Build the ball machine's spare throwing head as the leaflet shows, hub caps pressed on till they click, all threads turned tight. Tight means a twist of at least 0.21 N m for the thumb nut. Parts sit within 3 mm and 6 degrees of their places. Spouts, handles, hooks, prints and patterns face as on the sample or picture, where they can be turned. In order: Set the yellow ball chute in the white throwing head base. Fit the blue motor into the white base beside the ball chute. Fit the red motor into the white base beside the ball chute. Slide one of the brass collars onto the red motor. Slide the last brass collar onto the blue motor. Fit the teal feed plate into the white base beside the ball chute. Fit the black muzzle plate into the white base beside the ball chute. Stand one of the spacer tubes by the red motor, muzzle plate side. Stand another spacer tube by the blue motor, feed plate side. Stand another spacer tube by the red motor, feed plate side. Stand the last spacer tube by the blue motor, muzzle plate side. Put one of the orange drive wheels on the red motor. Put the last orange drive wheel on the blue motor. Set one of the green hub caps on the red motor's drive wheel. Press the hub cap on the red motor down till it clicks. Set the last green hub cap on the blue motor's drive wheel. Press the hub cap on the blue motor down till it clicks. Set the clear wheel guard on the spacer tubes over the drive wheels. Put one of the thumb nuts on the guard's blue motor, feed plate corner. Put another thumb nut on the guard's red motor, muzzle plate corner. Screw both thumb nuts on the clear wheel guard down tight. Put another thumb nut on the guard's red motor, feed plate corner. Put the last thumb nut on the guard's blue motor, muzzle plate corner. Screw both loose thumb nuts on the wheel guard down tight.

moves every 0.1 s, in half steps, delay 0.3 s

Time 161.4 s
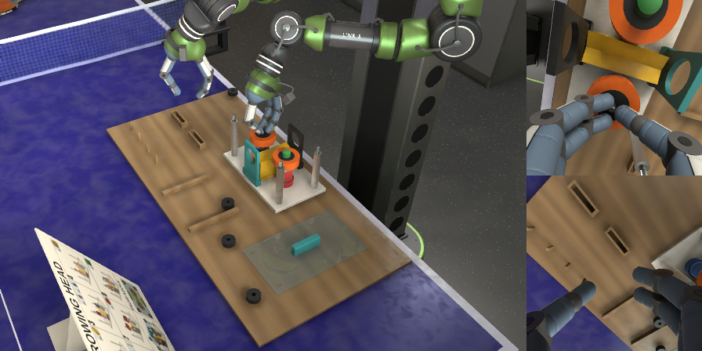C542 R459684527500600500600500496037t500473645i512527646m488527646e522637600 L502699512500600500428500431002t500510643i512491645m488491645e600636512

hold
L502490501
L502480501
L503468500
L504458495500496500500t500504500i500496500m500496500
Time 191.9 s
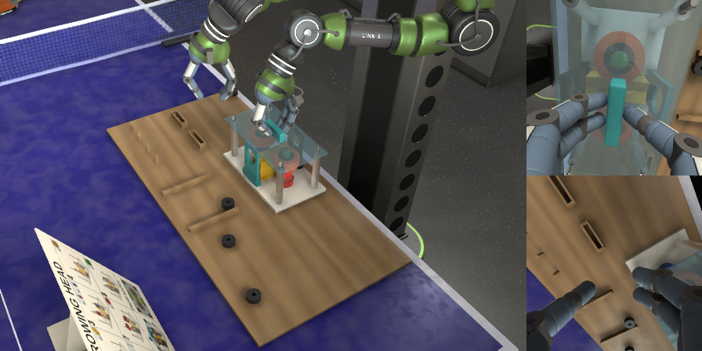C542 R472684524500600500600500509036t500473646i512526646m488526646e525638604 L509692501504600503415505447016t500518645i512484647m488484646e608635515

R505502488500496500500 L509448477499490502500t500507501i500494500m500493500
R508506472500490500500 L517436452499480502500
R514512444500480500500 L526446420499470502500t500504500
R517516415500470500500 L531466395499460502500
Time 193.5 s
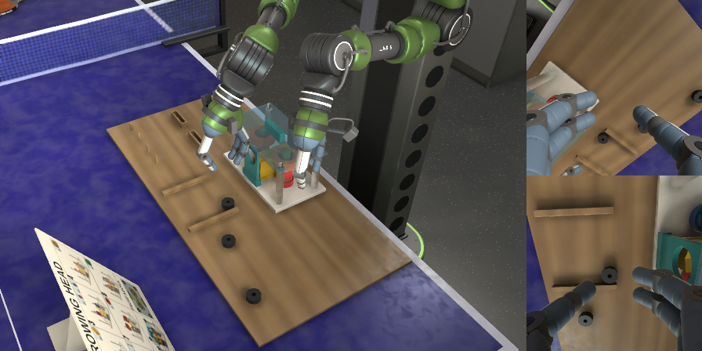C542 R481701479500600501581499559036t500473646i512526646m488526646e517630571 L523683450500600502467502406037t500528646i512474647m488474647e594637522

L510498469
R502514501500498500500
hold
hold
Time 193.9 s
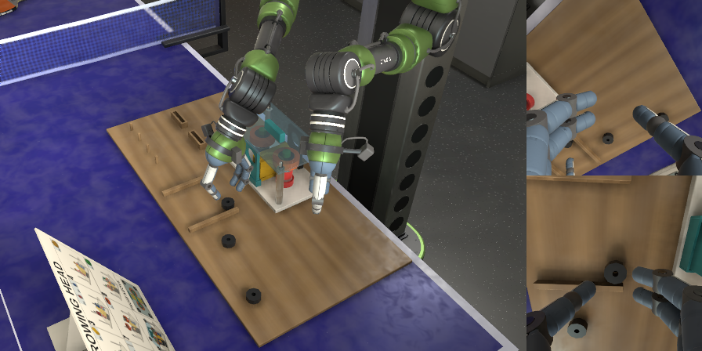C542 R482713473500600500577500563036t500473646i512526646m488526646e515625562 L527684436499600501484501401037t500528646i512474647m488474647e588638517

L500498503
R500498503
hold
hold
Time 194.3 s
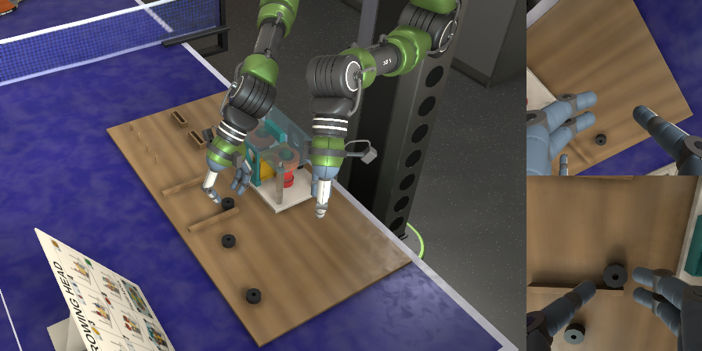C542 R482715473500600500577500564036t500473646i512526646m488526646e515624561 L528684434500600500487500401037t500528646i512474647m488474647e587638516

hold
L499498504
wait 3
R500512503
R500524503
R499534502
R499534502t500505499i500496500m500496500
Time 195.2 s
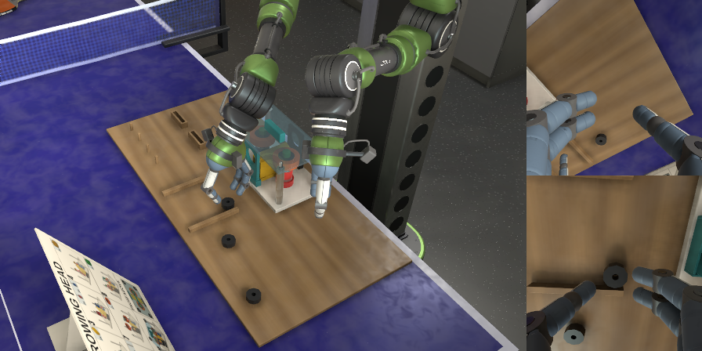C542 R482715473500600500577500564036t500473646i512526646m488526646e515624561 L527684434500600500487500401037t500528646i512474647m488474647e587638516

R499526502
R500516503t500505500i500496500m500496500
Rt500504500i500496500m500496500
R502502504t500504500i500496500m500496500
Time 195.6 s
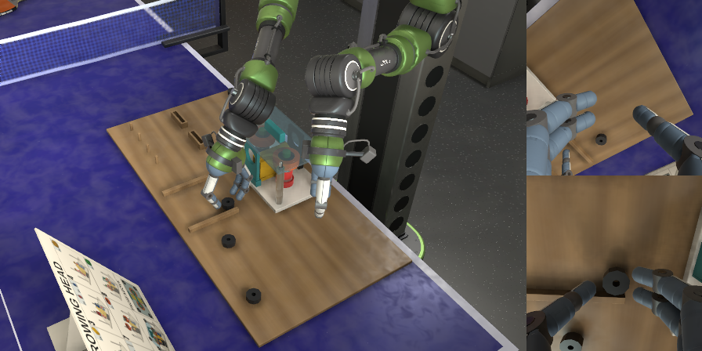C542 R482720473500600500577500564035t500474646i512526646m488525646e514622558 L527684434500600500487500401037t500528646i512474647m488474647e587638516

Rt500501500i500500501m500500501
Rt500506498i500496499m500496499
Rt500512495i500491497m500491497
Rt500516493i500488495m500487495
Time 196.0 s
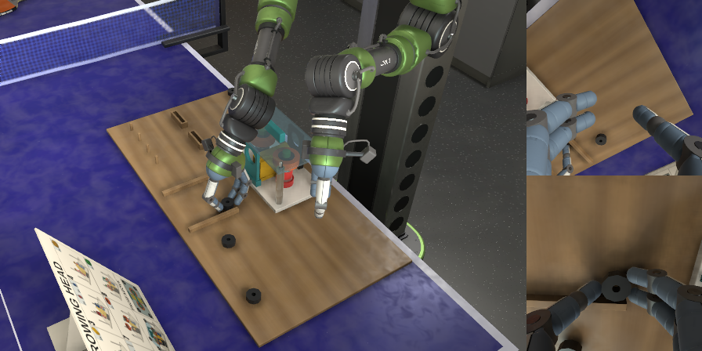C542 R482722473500600500577500564024t500479645i512521646m488521646e514621556 L527684434500600500487500401037t500528646i512474647m488474647e587638516

Rt500514495
Rt500514495i500488496m500487496
R500496503 L499498504
R500484503 L490504505498496499500
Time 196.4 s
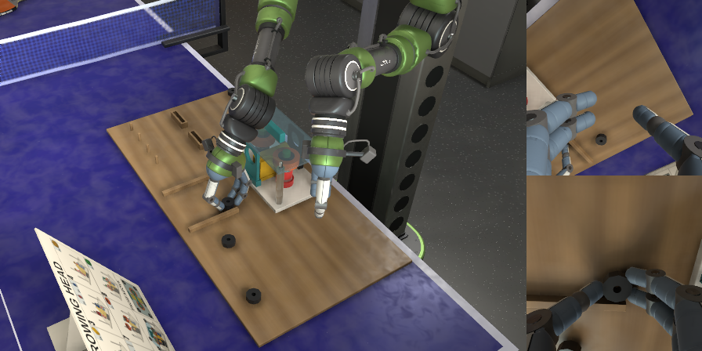C542 R482722473500600500577500564021t500482644i512520646m488520646e514621556 L527684434500600500487500401037t500528646i512474647m488474647e587638516

R500466503 L477516509498490499500
R501434508 L454532514500482500500
R501406517 L431548520500472500500
R504386535498496499500 L411562524500466500500
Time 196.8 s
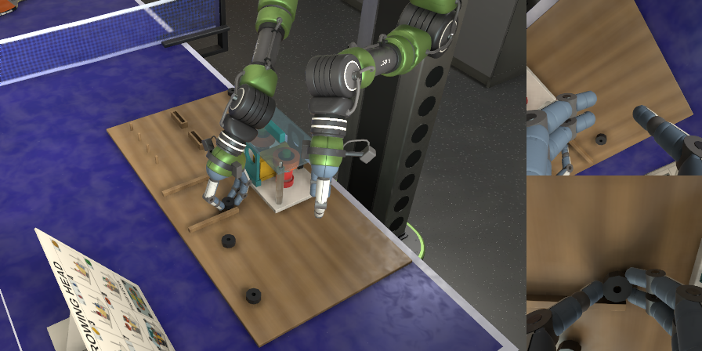C542 R482722473500600500577500564020t500482644i512519646m488519646e514621556 L527684435500600500487500401037t500528646i512474647m488474647e587638516

R506378555500492497500 L397570525500460500500
R506384579501488498500 L392576529499458502500
R507396600503486497500 L389576529499458502500
R508414617503484497500 L390576527499458502500
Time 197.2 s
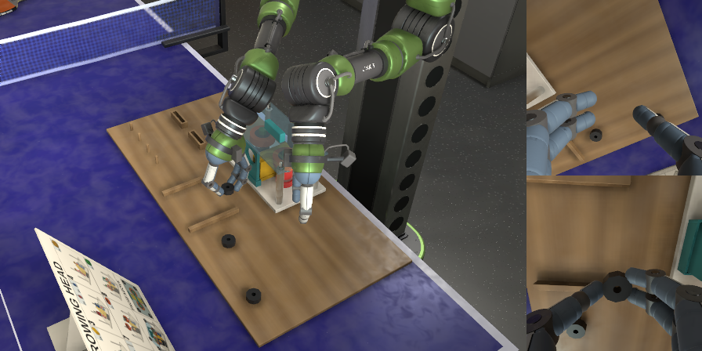C542 R482710475500600500577500564020t500482644i512519646m488519646e516627566 L518691437500600500500500400037t500528646i512474647m488474647e583638512

R509428628504482495500 L393572527500460500500
R510440634504482495500 L406564525500464500500
R509450631504482495500 L420556524500468500500
R508472617505484497500 L440542518499476502500
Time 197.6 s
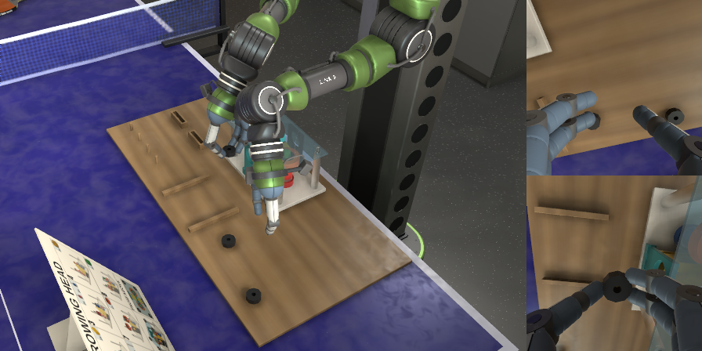C542 R483693488501600500572499569020t500482644i512519646m488519646e520634583 L501703441500600500522500402037t500528646i512474647m488474647e569636504

R508496596504486498500 L458528512499482502500
R505516565 L476516506
R504526535501494498500m500486495
hold
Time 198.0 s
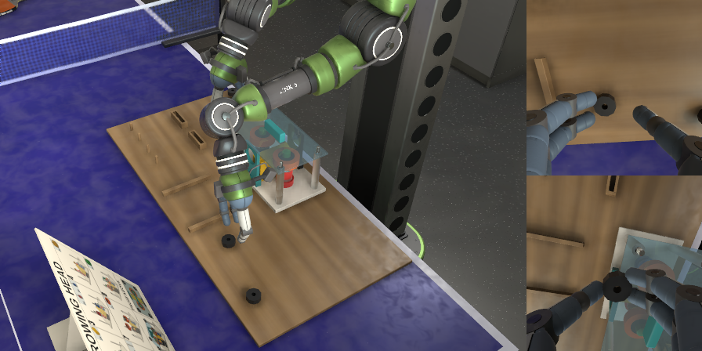C542 R484685506503600502566497575020t500482644i512519646m488519646e524637601 L488712444500600500538500407037t500528646i512474647m488474647e553631498

R502514504
hold
R502502501
hold
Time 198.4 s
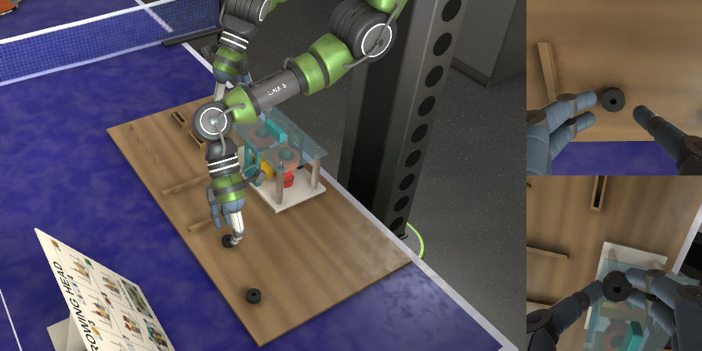C542 R485688516504600503562495578020t500482644i512519646m488519646e527638607 L484715445500600500543500410037t500528646i512474647m488474647e549629496

hold
hold
hold
L503498500
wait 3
R502500501 L502512501
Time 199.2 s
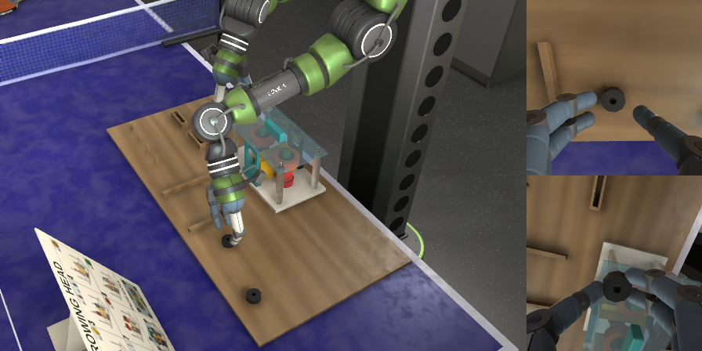C542 R485689516504600503562495578020t500482644i512519646m488519646e527638607 L484715445500600500543500410037t500528646i512474647m488474647e549629496

R502502501497500500500 L502526501
R502504501 L502534501
R502506501 L502536501t500496500i500505500m500504500
R502508501 L503526503t500495500m500505500
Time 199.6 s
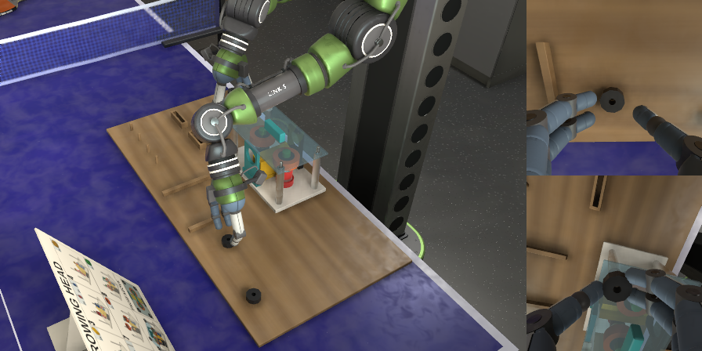C542 R485689516504600503562495578020t500482644i512519646m488519646e527638607 L484716445500600500543500410037t500528646i512474647m488474647e549629496

R502508501 L502516501t500495500i500506500m500505500
R502506501t500513496 Lt500495500i500505500m500505500
L502502501t500498500i500502500m500501500
Lt500492497i500506498m500506498
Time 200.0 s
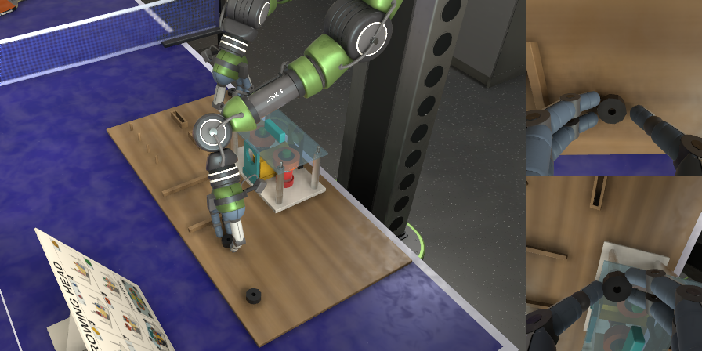C542 R485690516504600502562496579020t500482644i512519646m488519646e527638608 L484721445500600500543500410029t500524646i512478647m488477647e546627495

Lt500486495i500511496m500510497
Lt500484494i500513496m500512496
Li500513495m500512496
Lt500485494m500513496
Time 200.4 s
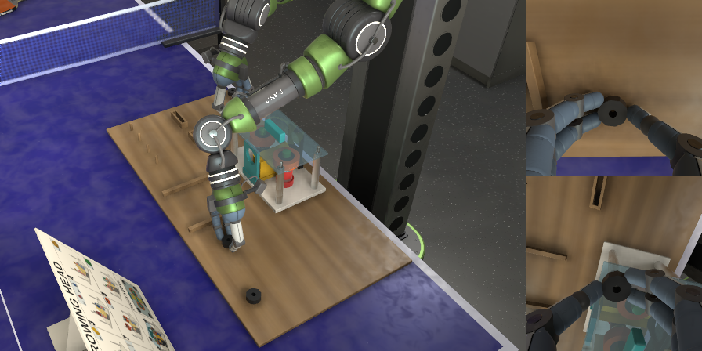C542 R485691516504600502562496579020t500481645i512519646m488519646e527638608 L484722445500600500543500410022t500520645i512481646m488480646e546627495

hold
R502500501 L502496501i500513496m500512496
R502504501499500502500 L502484501
R503506503497500503500 L503466503
R503508503 L508436506
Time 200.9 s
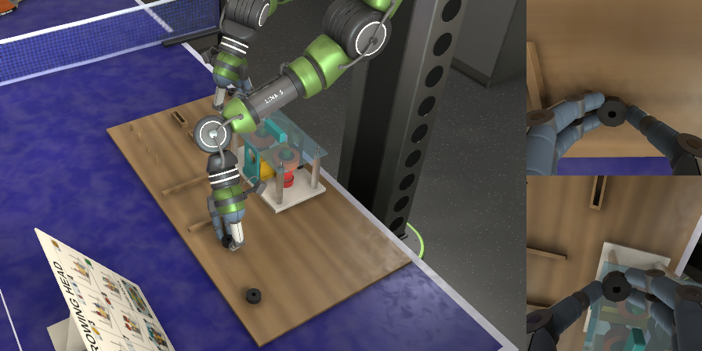C542 R485691516504600502562496579020t500481645i512519646m488519646e527638608 L484722445500600500543500410020t500519644i512482646m488481646e546627495

R503506503 L517410514t500486495
R502504501 L531392529
L548386543
L564392557
